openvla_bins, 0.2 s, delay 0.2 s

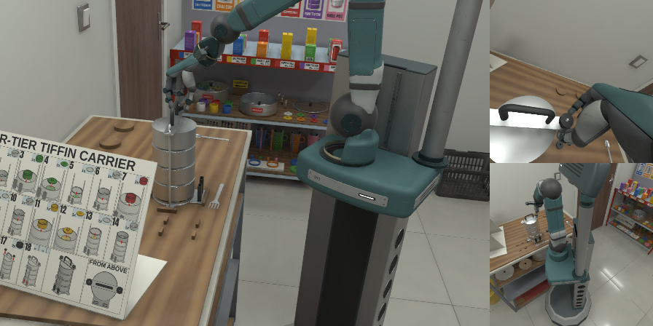R -173 -152 1347, -10 96 27, -86 -22 46, 20, tips 15 22 124, 15 71 125, 7 43 74. Base. Camera 1620, 6 -89 -45

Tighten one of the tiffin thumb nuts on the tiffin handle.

128 128 128 129 129 129 53 128 128 128 128 128 128 128 128 128 128 128 128
